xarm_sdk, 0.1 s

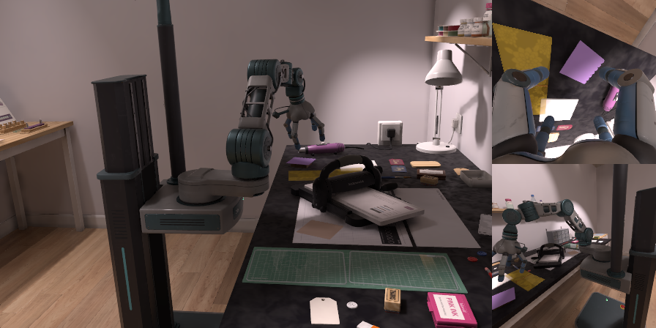R 379 501 138, 19 29 -94, 45 82 35, 122, tips 0 -70 158, 70 0 158, 0 70 158, -70 0 158. Base. Camera 418 -1303 534, -15 95 -27, 99 15 -5
arm.set_servo_cartesian([378.6, 501.2, 137.5, 159.5, 1.4, 150.6])
arm.set_gripper_position(645)
arm.move_thumb(0.0, -70.4, 157.7)
arm.move_index(70.4, 0.0, 157.6)
arm.move_middle(0.0, 70.3, 157.6)
arm.move_ring(-70.2, 0.0, 157.6)
base.move(0.0, 0.0, 0.0)

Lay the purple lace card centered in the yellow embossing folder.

arm.set_servo_cartesian([361.2, 535.9, 107.8, 171.4, 1.3, 157.4])
arm.set_gripper_position(646)
arm.move_thumb(0.0, -70.6, 157.6)
arm.move_index(71.3, 0.0, 157.8)
arm.move_middle(0.0, 71.2, 157.8)
arm.move_ring(-71.2, 0.0, 157.8)
base.move(-0.1, 0.0, 0.0)
